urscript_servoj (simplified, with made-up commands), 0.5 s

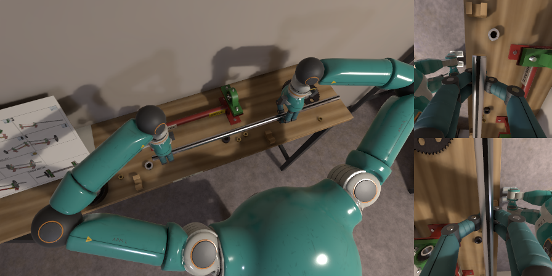R joints 149 84 -91 124 -59 90 70, 396 -192 129, -1 2 -100, -100 1 1, 0, tips 0 0 141, 12 4 144, -12 4 144. L joints 141 92 -82 125 -62 96 64, 397 241 128, 0 0 -100, 100 0 0, 0, tips 0 -1 141, 12 -2 144, -12 -2 144. Torso joints 333. Base. Camera 102 214 841, 39 -16 -91, -35 -94 1
right: servoj([2.6088, 1.4699, -1.5907, 2.1665, -1.0309, 1.5708, 1.2262])
right: rq_move(255)
right: set_thumb([0.000, 0.000, 0.141])
right: set_index([0.012, 0.004, 0.144])
right: set_middle([-0.012, 0.004, 0.144])
left: servoj([2.4575, 1.6084, -1.4367, 2.1772, -1.0770, 1.6726, 1.1186])
left: rq_move(255)
left: set_thumb([0.000, -0.001, 0.141])
left: set_index([0.012, -0.002, 0.144])
left: set_middle([-0.012, -0.002, 0.144])
set_torso([0.333])
set_base([0.000, 0.000, 0.0000])

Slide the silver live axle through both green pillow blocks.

right: servoj([2.6146, 1.4641, -1.5869, 2.1604, -1.0230, 1.5778, 1.2294])
right: set_thumb([0.000, 0.019, 0.128])
right: set_index([0.012, -0.013, 0.134])
right: set_middle([-0.012, -0.014, 0.134])
left: servoj([2.4577, 1.6146, -1.4356, 2.1769, -1.0749, 1.6747, 1.1134])
left: set_thumb([0.000, -0.020, 0.127])
left: set_index([0.012, 0.016, 0.134])
left: set_middle([-0.012, 0.015, 0.134])
set_base([0.000, -0.056, -0.0016])
